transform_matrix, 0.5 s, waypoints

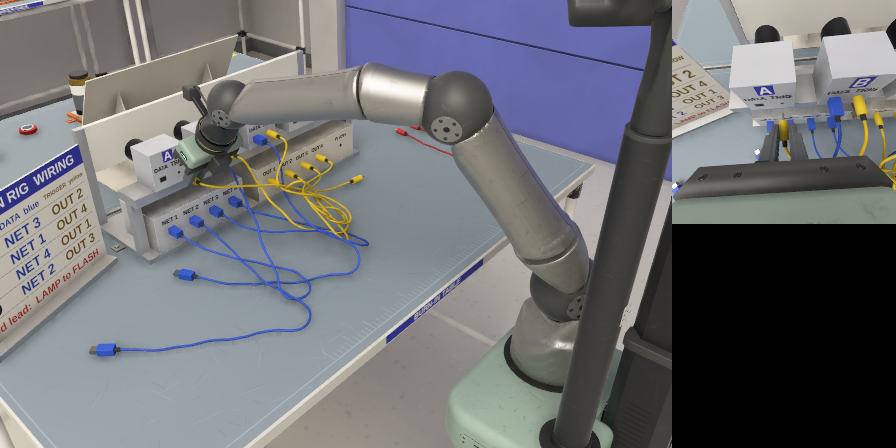R 660 272 175, 61 1 -79, 1 -100 -1, 13. Base. Camera -270 861 752, 58 -60 -54, -73 -68 -2
matrix: 0.791 0.011 0.612 0.660 0.006 -1.000 0.011 0.272 0.612 -0.005 -0.791 0.175; gripper: 0.013
base: 0.000 0.000 0.000

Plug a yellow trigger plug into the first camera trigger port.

matrix: 0.791 0.010 0.612 0.660 0.004 -1.000 0.011 0.272 0.612 -0.006 -0.791 0.175; gripper: 0.000
